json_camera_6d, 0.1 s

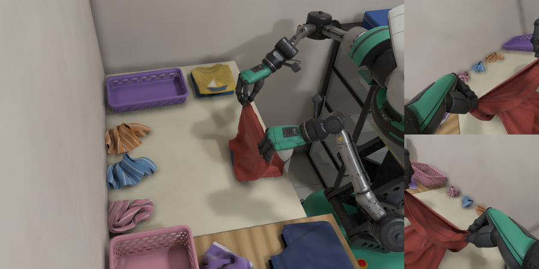R 149 -110 1328, -21 85 47, -91 1 -42, 0, tips 14 38 126, 20 52 126, 3 51 127, -13 47 122, -28 49 109. L 191 46 1161, -31 56 77, 95 18 24, 0, tips 14 -39 125, 20 -51 126, 4 -51 126, -12 -47 122, -27 -49 109. Base. Camera 1772, 0 -72 -69
{"right": {"position": [0.149, -0.110, 1.328], "rotation": [0.362, 0.519, -0.774, -0.907, 0.007, -0.420], "gripper": 0.000, "thumb": [0.014, 0.038, 0.126], "index": [0.020, 0.052, 0.126], "middle": [0.003, 0.051, 0.127], "ring": [-0.013, 0.047, 0.122], "little": [-0.028, 0.049, 0.109]}, "left": {"position": [0.191, 0.046, 1.161], "rotation": [0.004, -0.809, 0.588, 0.952, 0.183, 0.244], "gripper": 0.000, "thumb": [0.014, -0.039, 0.125], "index": [0.020, -0.051, 0.126], "middle": [0.004, -0.051, 0.126], "ring": [-0.012, -0.047, 0.122], "little": [-0.027, -0.049, 0.109]}, "base": [0.000, 0.000, 0.000]}

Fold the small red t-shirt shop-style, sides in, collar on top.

{"right": {"position": [0.147, -0.108, 1.329], "rotation": [0.362, 0.519, -0.775, -0.909, 0.011, -0.417], "gripper": 0.000, "thumb": [0.017, 0.062, 0.117], "index": [0.020, 0.039, 0.121], "middle": [0.004, 0.043, 0.123], "ring": [-0.013, 0.048, 0.122], "little": [-0.028, 0.050, 0.109]}, "left": {"position": [0.189, 0.048, 1.162], "rotation": [0.004, -0.810, 0.587, 0.954, 0.180, 0.242], "gripper": 0.000, "thumb": [0.018, -0.071, 0.111], "index": [0.020, -0.033, 0.118], "middle": [0.005, -0.042, 0.121], "ring": [-0.012, -0.047, 0.122], "little": [-0.027, -0.049, 0.109]}, "base": [0.022, -0.001, -0.002]}
